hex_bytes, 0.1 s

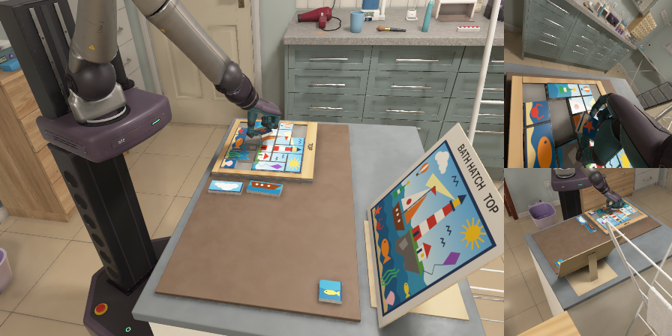R 6 526 903, -1 100 -1, 83 1 56, 22, tips 17 21 106, 17 72 108, 7 44 63, -10 42 56, -22 42 51. Camera 579, -3 58 81, 100 5 0

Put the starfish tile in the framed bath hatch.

90F89283781180361BEC1800800800800800800800800800800800800800800800
